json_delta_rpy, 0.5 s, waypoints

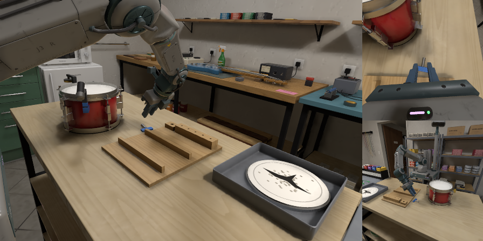R 631 212 76, -9 58 -81, 98 19 3, 24. Base. Camera 198 -491 381, 60 70 -37, 77 -63 6

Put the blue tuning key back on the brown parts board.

{"arm": {"position": {"x": -4.4, "y": 3.8, "z": -28.5}, "rotation": {"roll": 2.8, "pitch": 1.5, "yaw": -16.5}}, "base": {"forward": 0.0, "left": 0.1, "turn_left": 0.0}}
